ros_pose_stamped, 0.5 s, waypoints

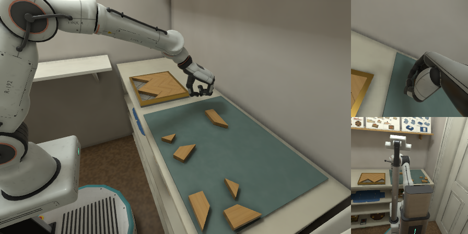R 782 111 910, 2 1 -100, 96 -30 2, 0, tips 25 55 154, 27 77 157, 9 62 106, -14 57 94, -30 55 84. Base. Camera 398 -493 1326, 31 73 -61, 92 -39 0
pose: {position: {x: 0.7815, y: 0.1106, z: 0.9097}, orientation: {x: 0.805, y: 0.593, z: 0.011, w: 0.001}}
gripper: {position: 0.0000}
thumb: {thumb_x: 0.0246, thumb_y: 0.0552, thumb_z: 0.1544}
index: {index_x: 0.0266, index_y: 0.0770, index_z: 0.1567}
middle: {middle_x: 0.0093, middle_y: 0.0618, middle_z: 0.1056}
ring: {ring_x: -0.0142, ring_y: 0.0574, ring_z: 0.0936}
little: {little_x: -0.0301, little_y: 0.0550, little_z: 0.0845}
base: {forward: 0.0000, left: 0.0000, turn_left: 0.000}

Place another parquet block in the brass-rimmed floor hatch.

pose: {position: {x: 0.7983, y: 0.0002, z: 0.8930}, orientation: {x: 0.733, y: 0.680, z: 0.006, w: -0.002}}
gripper: {position: 0.0256}
thumb: {thumb_x: 0.0229, thumb_y: 0.0333, thumb_z: 0.1544}
index: {index_x: 0.0237, index_y: 0.0997, index_z: 0.1567}
middle: {middle_x: 0.0092, middle_y: 0.0619, middle_z: 0.1059}
ring: {ring_x: -0.0142, ring_y: 0.0574, ring_z: 0.0937}
little: {little_x: -0.0297, little_y: 0.0550, little_z: 0.0845}
base: {forward: 0.0001, left: -0.0001, turn_left: 0.000}
